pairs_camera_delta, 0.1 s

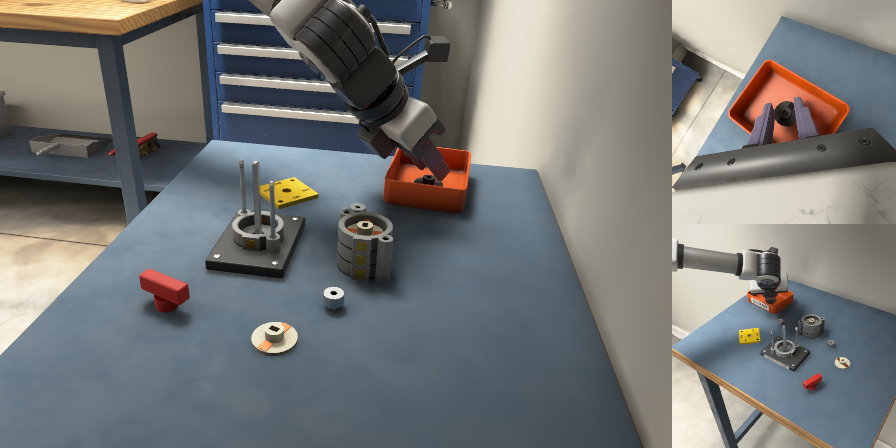R 123 -78 727, 55 49 67, 51 43 -74, 28. Camera 322, 3 -87 -49

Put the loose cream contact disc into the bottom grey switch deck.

position x=-2 y=-25 z=-20 rotation rx=+0.0 ry=+0.2 rz=+0.1
